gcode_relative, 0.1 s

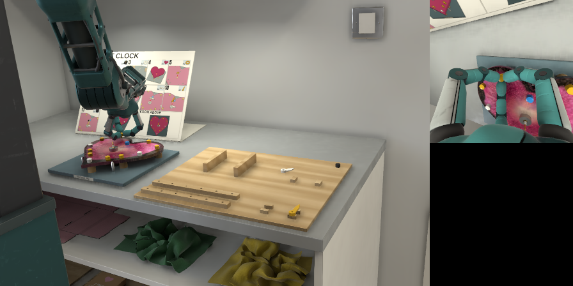R 514 367 910, 17 34 -93, -42 -83 -38, 9, tips 0 -12 136, 11 6 136, -11 6 136. Base. Camera -411 -641 1314, 77 55 -32, 56 -82 -7

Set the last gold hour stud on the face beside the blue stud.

G91 G1 X-0.1 Y0.0 Z-1.8 A0.0 B0.0 C0.0 S0.0
